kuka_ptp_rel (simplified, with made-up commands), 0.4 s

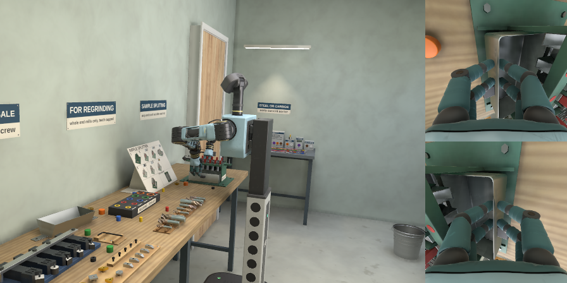R joints 66 93 -93 102 -71 63 -92, 354 -413 64, -2 36 -93, 2 -93 -36, 2, tips 19 -9 131, 19 9 131, -19 9 131, -19 -10 131. L joints 80 -7 -107 82 -98 51 2, 352 -201 64, -1 -37 -93, 0 -93 37, 2, tips 19 8 131, 19 -10 130, -19 -9 131, -19 9 131. Torso joints 778. Base. Camera -425 2014 623, 29 -95 -14, -95 -30 5

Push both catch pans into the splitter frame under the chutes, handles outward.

R: PTP_REL {A1 0.89, A2 1.28, A3 1.77, A4 -4.99, A5 7.93, A6 6.02, A7 -7.12}
R: GRIP(14.1)
R: SET_thumb({thumb_x 0.0, thumb_y -5.2, thumb_z 0.5})
R: SET_index({index_x 0.0, index_y 4.6, index_z 0.3})
R: SET_middle({middle_x 0.0, middle_y 6.0, middle_z 0.4})
R: SET_ring({ring_x 0.0, ring_y -4.1, ring_z 0.3})
L: PTP_REL {A1 1.61, A2 7.43, A3 1.63, A4 8.99, A5 -2.08, A6 -3.68, A7 1.80}
L: GRIP(14.6)
L: SET_thumb({thumb_x 0.0, thumb_y 6.2, thumb_z -0.6})
L: SET_index({index_x 0.0, index_y -3.8, index_z 0.3})
L: SET_middle({middle_x 0.0, middle_y -6.0, middle_z 0.3})
L: SET_ring({ring_x 0.0, ring_y 5.5, ring_z -0.3})
